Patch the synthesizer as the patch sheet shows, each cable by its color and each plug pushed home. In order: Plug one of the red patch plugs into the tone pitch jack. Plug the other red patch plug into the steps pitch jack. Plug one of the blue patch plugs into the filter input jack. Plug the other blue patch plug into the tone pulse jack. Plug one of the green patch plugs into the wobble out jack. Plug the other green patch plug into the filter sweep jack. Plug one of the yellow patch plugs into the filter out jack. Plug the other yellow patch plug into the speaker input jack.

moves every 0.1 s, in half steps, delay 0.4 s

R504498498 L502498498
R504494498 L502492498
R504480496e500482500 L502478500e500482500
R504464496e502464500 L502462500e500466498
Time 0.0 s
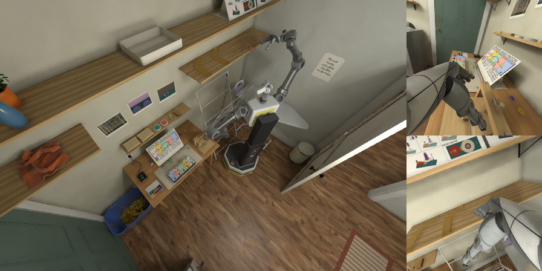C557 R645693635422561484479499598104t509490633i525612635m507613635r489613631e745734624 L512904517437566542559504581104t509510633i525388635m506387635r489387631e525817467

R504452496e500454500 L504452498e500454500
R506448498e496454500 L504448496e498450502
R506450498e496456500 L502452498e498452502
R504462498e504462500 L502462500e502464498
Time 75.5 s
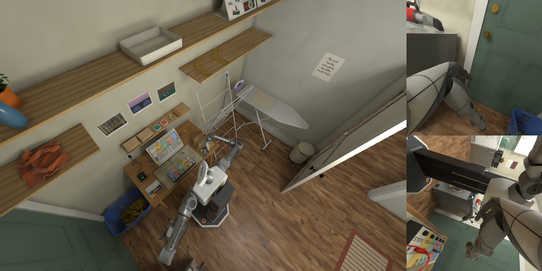C557 R494907452420535452552500414039t513513628i516589630m506547580r489544572e600897473 L400950260425566507514504599073t509510633i517388634m506453582r489456577e435863222

L439508519510484502500t501492501i499510501
L417508533514478501500t502490501i500512501
L410504540516474501500t502490500i500511500
L410498550520472499500t502491500i500511497e471546521
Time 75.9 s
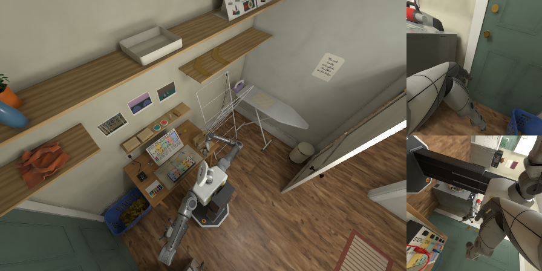C557 R494907452420535452552500414039t513513628i516589630m506547580r489544572e600897473 L400950260425566507513504599073t509510633i517388634m506453580r489457572e434864223

L415494558526472497500t502491497i500511493e475552523
L425488567528470497500t502490493i500510490
L433482575530470497500t502490490i500509491
L440476584534472493500t502490491i500509495e450542544
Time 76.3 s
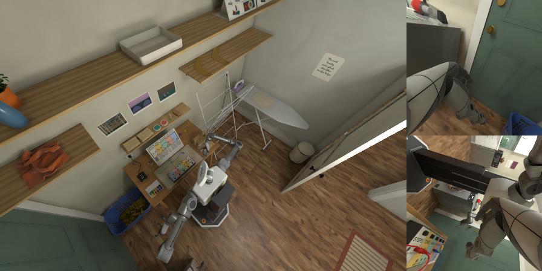C557 R494907452420536452552499414039t513513628i516589630m506547580r489544572e600897473 L381952268424565501496493600053t511498634i517404635m506453580r489457572e428872227

L452472588536472492500t502491494i501509498e434512549
L464468593536472492500t501491498i501510500e422486555
L474466595536472490500i501505500e424472553
L486466595535474487500t501496500i501505500e430464551
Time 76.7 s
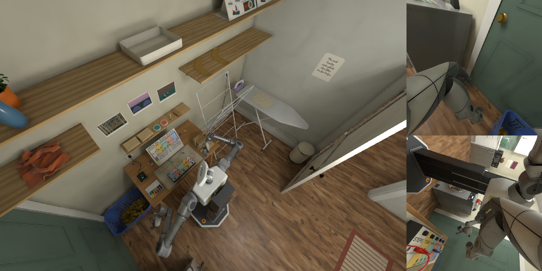C557 R494907452420536452552500414039t513513628i516589630m506547580r489544572e600897473 L365949283425567498473472592032t514484626i517418624m506453580r489457572e420884234

L496464596535476485500t501496500i501504500e436458551
L504462596535476485500i500503500e442456550
L512464597533474483500t501495500e452478546
L518466595531474481500t500499500e458490548
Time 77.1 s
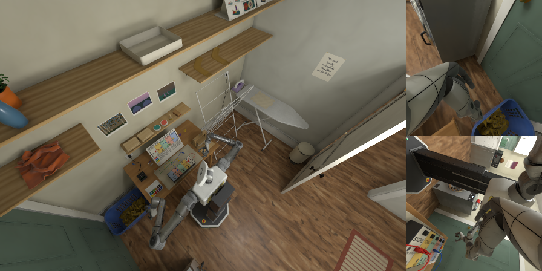C557 R494907452420536452552499414039t513513628i516589630m506547580r489544572e601897473 L358943304430571501453452574018t515475623i518427624m506453580r489457572e403880246

L520466595531476481500t500496499i500505499m500500499r500500499e462496550
L524468595529474481500t500499500i500501500m500499500r500500499
L528470595525474481500t500497499i500502499
L530472595523474479500t500499500i500498500m500500501r500500501e465514565
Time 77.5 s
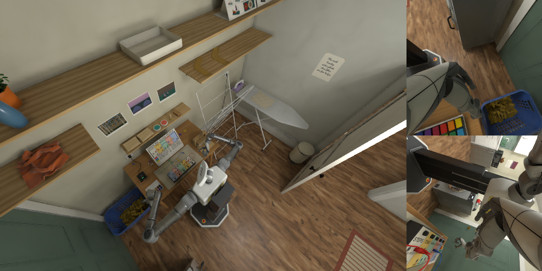C557 R494907452420535452552499414039t513513628i516589630m506547580r489544572e601897473 L359936325437577506435443550012t516470622i518430624m506453580r489457572e392875257

L530476595519472479500t500499500i500499500e467512563
L530476597517470479500
L530480597515470479500
L530482597513470479500
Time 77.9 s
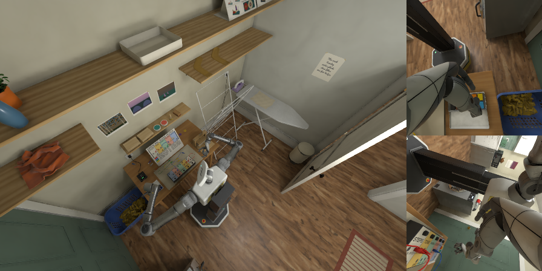C557 R494907452420536452552500414039t513513628i516589630m506547580r489544572e601897473 L364930344445583510422444528010t517469622i518432623m507453580r489457571e387878266

L530484597511470478500
L530486597509470478500
L530488599507470478500
L530488599505468478500
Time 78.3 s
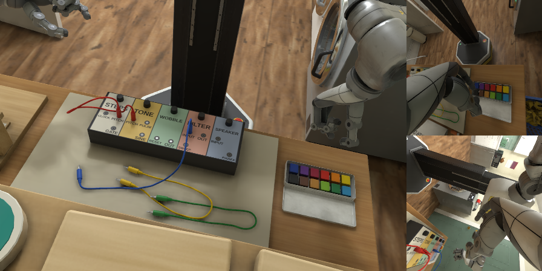C551 R440622422585535460543499590039t513513628i516589630m506547580r489544572e364612499 L578639366516590460550457425009t517468622i518431623m507453580r489457572e642599418

L401490470517468515500
L401492472518470513500
L401494472518470513500
L401494472519470511500
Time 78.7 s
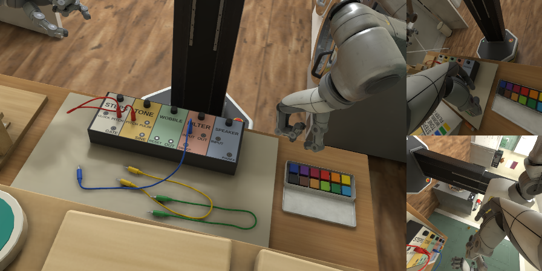C551 R440622422585536460543500591039t513513628i516589630m506547580r489544572e364612499 L556636360511596473571473435009t517468622i518431623m507453580r489457572e627605405

L400496474520470510500
L399498476521470508500
L401498477521470508500
L399500478520470507500
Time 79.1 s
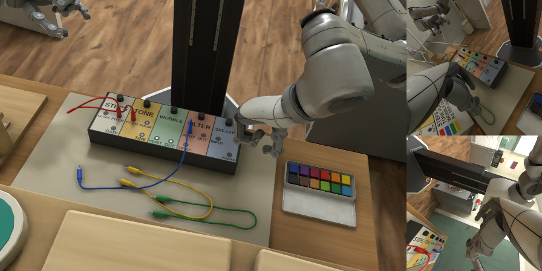C551 R440622422585535460543499591039t513513628i516589630m506547580r489544572e363612499 L534634354507599489586489450009t517468622i518431623m507453580r489457572e611607395

L400502481521470505500
L400504484522470504500
L401506487522472504500
L399512493518478503500
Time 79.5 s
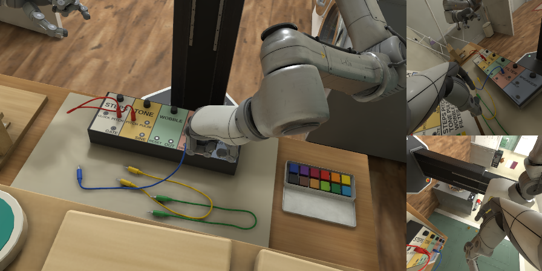C551 R440623422585535460543499591039t513513628i516589630m506547580r489544572e363612499 L511633349502600508595501469009t517468622i518431623m507453580r489457572e593608388

L398516500514482501500
L399518506516480499500
L401520507520476497500
L404528506525472496500
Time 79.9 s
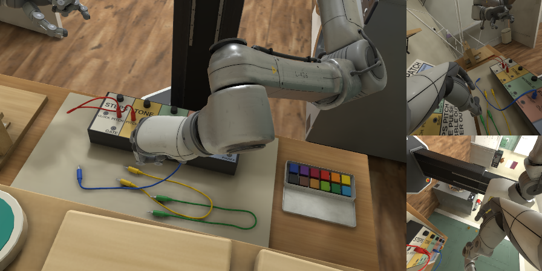C551 R440623422585535460543499591039t513513628i516589630m506547580r489544572e363612499 L488633346496597525599507489009t517468622i518431623m507453580r489457572e575608385

L408538504527470497500
L426560506522472497500
L451582506518478499500
L477596508511486498500
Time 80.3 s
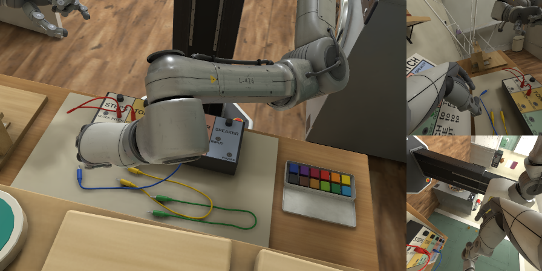C551 R440622422585535460543499591039t513513628i516589630m506547580r489544572e363612499 L466636348493592539600505505009t517468622i518431623m507453580r489457572e556607385

L496596509504492498500
L502578511
L502554511
L504526508
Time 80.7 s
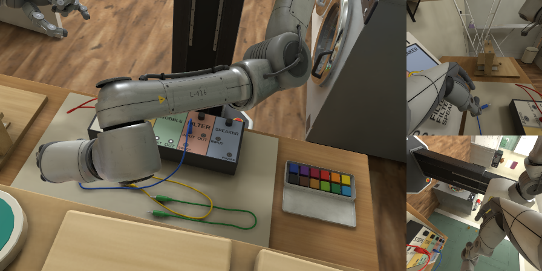C551 R440623422585535460543499591039t513513628i516589630m506547580r489544572e363612499 L450649349487584553597501523009t517468622i518431623m507453580r489457572e543611389

L504508505
hold
hold
hold
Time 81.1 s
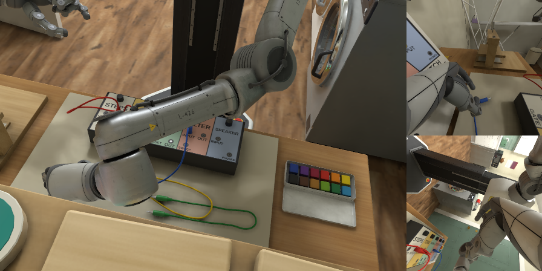C551 R440622422585535460543499591039t513513628i516589630m506547580r489544572e363612499 L450664351487583554597499525009t517468622i518431623m507453580r489457572e541615392

hold
L503496502
L505496504
hold
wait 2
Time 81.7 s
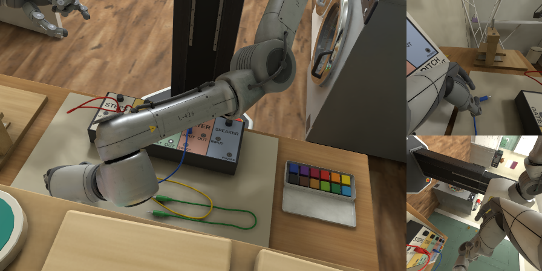C551 R440622422585535460543499590039t513513628i516589630m506547580r489544572e363612499 L450665351487583554597500525009t517468622i518431623m507453580r489457572e541616392

L499508512499498502500
L497520520
L499526522499498502500
L499524519
L498520516500498500500
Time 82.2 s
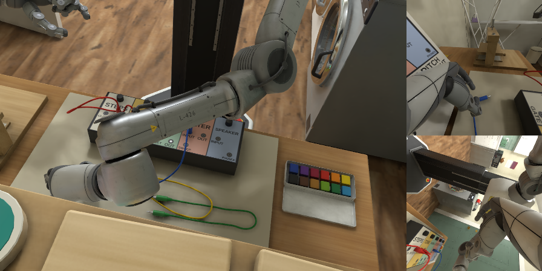C551 R440622422585535460543499591039t513513628i516589630m506547580r489544572e363612499 L450664351486584553597500525009t517468622i518431623m507453580r489457572e542617393

L501518513
L501512508
L502508504t500499500i500501500
L502504504t500496500i500504500
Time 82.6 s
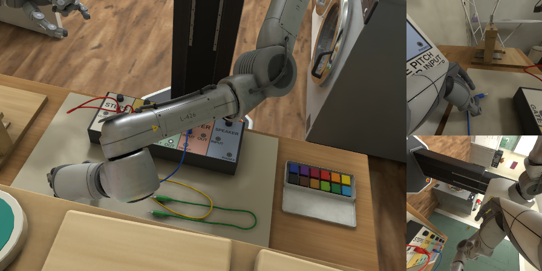C551 R440622422585535460543499591039t513513628i516589630m506547580r489544572e363612499 L449670355485584553596500526009t517468622i518431623m507453580r489457572e543622395

hold
Lt501496500i501505500
Lt501496500i501505500
Lt501496500i501505500
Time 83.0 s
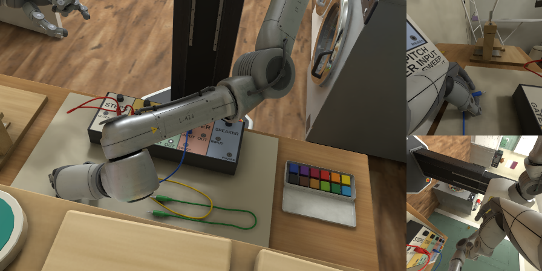C551 R440622422585535460543499590039t513513628i516589630m506547580r489544572e363612499 L449673356485584553596500527009t517467622i518431623m507453580r489457572e543623396

Lt501496500i500505500
Lt501496500i500505500
Lt500501500i500501500
L502496501t500496498i500504497m500500499r500500499
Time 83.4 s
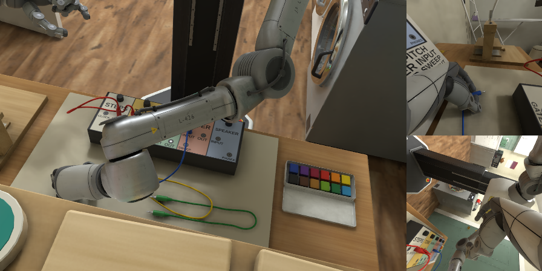C551 R440622422585535460543499591039t513513628i516589630m506547580r489544572e363612499 L449673357485584553596500527001t518462622i519437624m507453580r489457572e543623396

L502488501t500495498i501505497m500500497r500500497
L503474502497500500500t501494498
L505456504492504501500t501493498i501506498m500500496r500500497
L504444508486506505500t501493498m500500497r500500497e527492487
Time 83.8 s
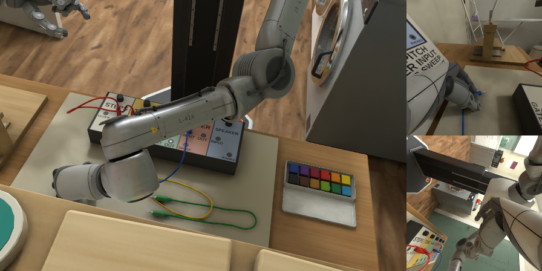C551 R440622422585535460543499591039t513513628i516589630m506547580r489544572e363612499 L449673356485584553596500527000t518460622i519439624m507453580r489457572e543623396

L507438510478510506500t501492497i501507496m500500497r500500497
L511438513471514506500t501491497i502508496m500500497r500500497
L509440514468514506500t501490496i502510495m500500497r500499497
L509444514469514509500t501489496m500500497r500499497
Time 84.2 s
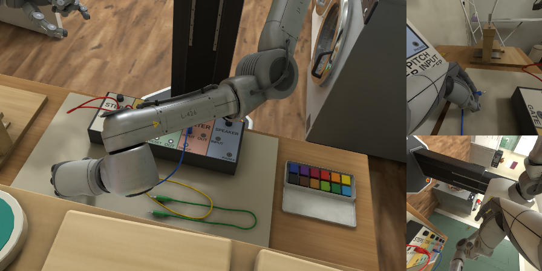C551 R440623422585535460543499591039t513513628i516589630m506547580r489544572e363612499 L449668356486585550597501526000t518460622i519440624m507453577r489457569e546623395

L511446515469516509500t501488495i501511494m500500497
L513448517467516508500t501487495i501512494m500499498r500499498
L514450518468514506500t501487494i502513493m500499498
L517454520470514508500t501487495i502512494r500499498
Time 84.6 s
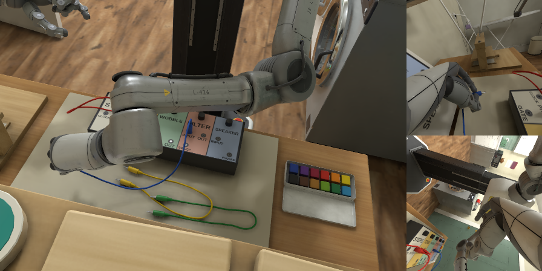C551 R440622422585535460543499591039t513513628i516589630m506547580r489544572e363612499 L450656358485593533598510516000t518460623i520440624m507453573r489456565e554622393

L521460525469516509500t502486494i503513493m500499499r500499499
L524466528467516508500t501485494i503514492m500499499r500499499
L528470530468514506500t502485494
L531476532468514506500t501486494
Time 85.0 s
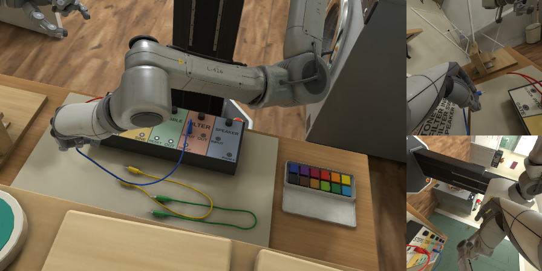C551 R440622422585535460543499591039t513513628i516589630m506547580r489544572e363612499 L452645360482598511598518502000t518460623i519440624m507452570r489455562e562622392

L534484535470516508500t501486494
L536488536470516508500t501486494
L537494537468514506500t501486494
L537498537467514508500t501486494
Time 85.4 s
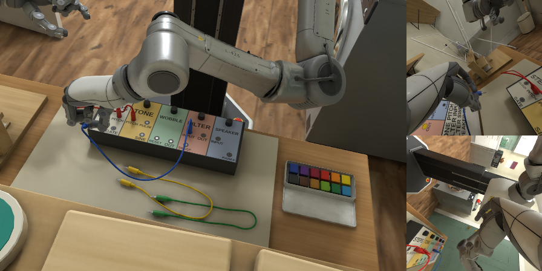C551 R440622422585535460543499591039t513513628i516589630m506547580r489544572e364612499 L458636365476596486596522484000t518459623i520440624m507451568r489454561e573624393

L537502537467514508500t501486494
L539504538468516506500t501486494
L539504538468516506500t501486494
L539508538467514508500t502486494
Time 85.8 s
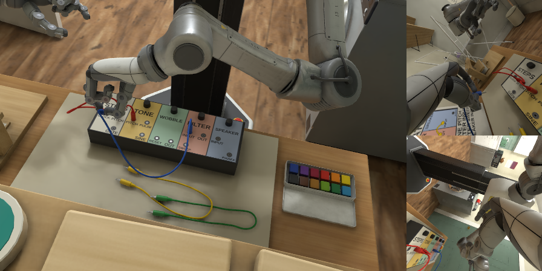C551 R440622422585535460543499591039t513513628i516589630m506547580r489544572e364612499 L465634372468588466592521468000t518459623i520440624m507451568r489454561e583628397

L540512540467514508500
L540518540468514506500
L537528534468514506500t502488495i501512494m500500499
L532538531467514508500t502486494i501513493
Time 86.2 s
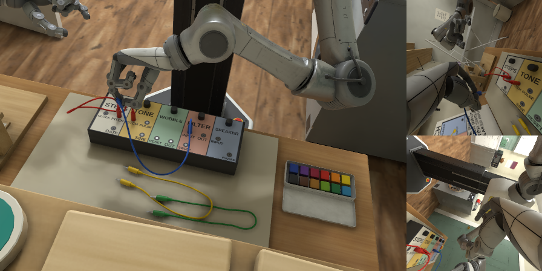C551 R440622422585535460543499590039t513513628i516589630m506547580r489544572e364612499 L472635380458575449587516453000t518459623i520440624m507451568r489454561e595633404

L523546522470514508500t502488495i501512494
L517550515474512506500t502489495i502511494
L509542509485508504500t501493497i501507497r500499499
L505528504e506512519
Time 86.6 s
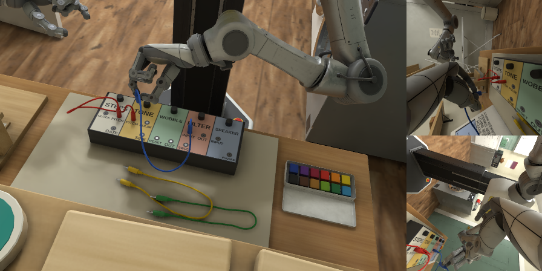C551 R440622422585535460543499590039t513513628i516589630m506547580r489544572e364612499 L480639387449559437581508441000t518459623i520440624m507451568r489454561e607638416

L502512501e499510509
L502502501500500500500e497502500
Le500498497
hold
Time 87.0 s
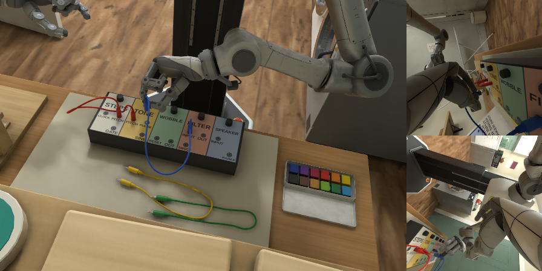C551 R440622422585535460543499590039t513513628i516589630m506547580r489544572e364612499 L482647389442547433576501435000t518459623i520440624m507451567r489453560e612640422

hold
hold
L502506501502500497500
L502514501505500494500
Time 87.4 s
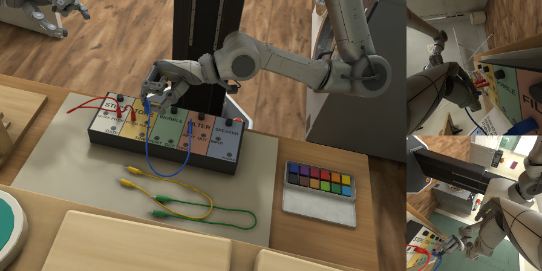C551 R440622422585535460543499591039t513513628i516589630m506547580r489544572e363612499 L482649389442547433576501435000t518460623i519440624m507451567r489453560e612642423

L502516501506500492500
L502512501508500493500
L500510503
L502510504
L503510502
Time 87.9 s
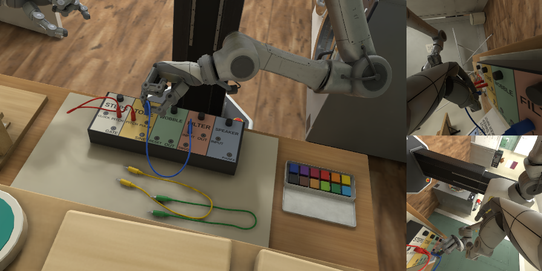C551 R440622422585535460543499590039t513513628i516589630m506547580r489544572e363612499 L482651389443550434576500435000t518460623i519440624m507451567r489453560e612641422

L502510501
L502508501
L502506501
L503504502
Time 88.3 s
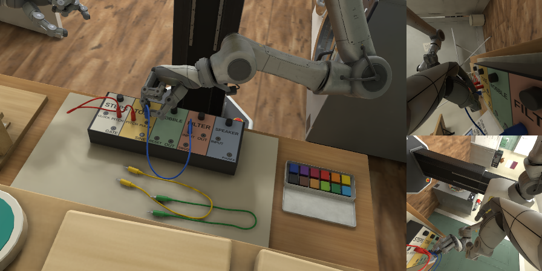C551 R440622422585535460543499590039t513513628i516589630m506547580r489544572e363612499 L482654390445553436576500435000t518460623i519440624m507451567r489453560e611641421

Lt501492497r500501500
Lt501491496i502509495
Lt501490496i502510495
Lt501488495i502511494
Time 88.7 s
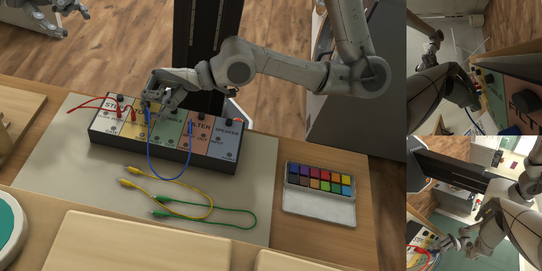C551 R440622422585535460543499590039t513513628i516589630m506547580r489544572e363612499 L482656389445553436576500435000t518460623i519440624m507451567r489453560e611641422

L503502500t502484493i503515492m500500501r500500501
L503504500t503476488i505522485
L502508501t503473486i505525483
L502514501t503473486i505526482
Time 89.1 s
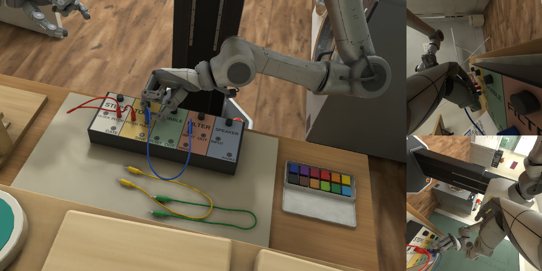C551 R440622422585535460543499590039t513513628i516589630m506547580r489544572e363612499 L482656390445553436576500435000t518460623i519440624m507451567r489454560e612641422

L503520500t503473485
L503522500t503472485
L503522500t503472485
L503520500t503472485
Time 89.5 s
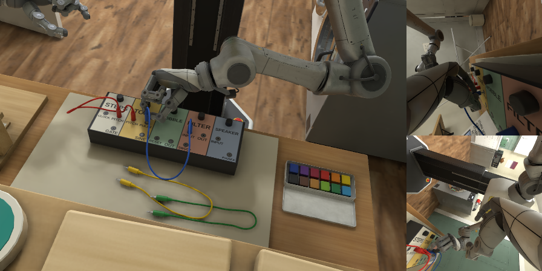C551 R440622422585535460543500590039t513513628i516589630m506547580r489544572e363612499 L482657390445553436576500435000t518459623i520440624m507451568r489454561e612642423

Lt503472485
Lt504472486
Lt504472486r500500499
L504512501t504472486
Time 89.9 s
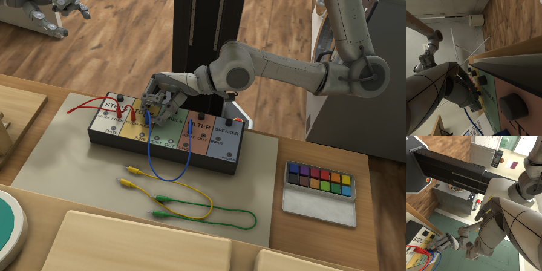C551 R440622422585535460543500590039t513513628i516589630m506547580r489544572e364612499 L482659389444552436576500434000t518460623i519440624m507451568r489454561e612642423

L503504502t504473485
L503498502t502479490i504520488
L503496502t501493497i502507496
L505496504t500501500i500499500
L512488511
L520478520i499500500
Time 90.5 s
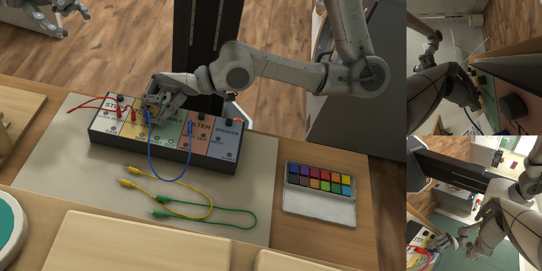C551 R440623422585535460543499590039t513513628i516589630m506547580r489544572e363612499 L482659389445553436576500435000t518459623i519440624m507451568r489454560e612642423

L529464528503496502500i500499500m500500501r500501502
L534454532509490504500t499503500i499496500m500500502r500501505
L531450525519486509500t499507499i499493499m500503505r500501506
L523450512525480511500t499509499i499491499m500503507r500501506
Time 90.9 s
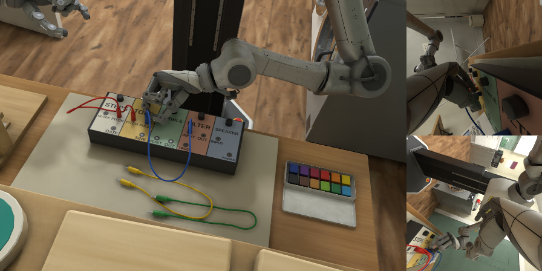C551 R440622422585535460543499591039t513513628i516589630m506547580r489544572e363612499 L484657391445553436576500435000t518460623i519439624m507451568r489454560e612642423

L517452500527478510500t499510500i499490500m500501507r500501506
L513454489526478512500t498511500i498489500m500499506r500501505
L511460478526478512500t498511500i498489500m500499504r500501503e482518511
L510466470528476513500t498511502i499489502e479518509
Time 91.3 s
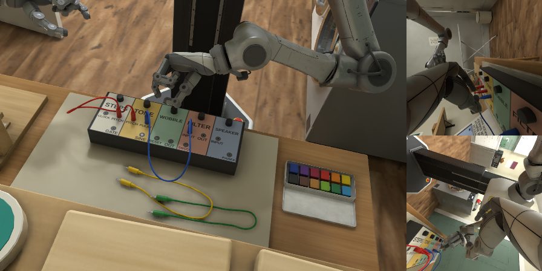C551 R440622422585535460543499590039t513513628i516589630m506547580r489544572e363612499 L490648396448557437581510442005t517465622i518434624m507453572r489455565e617642428

L510474465528476513500t497512506i499489506m500500501e482514504
L512480464526478512500t498509506m500500501e482514504
L511484461526478512500t499504503e479514505
L511488461526476512500e479514505
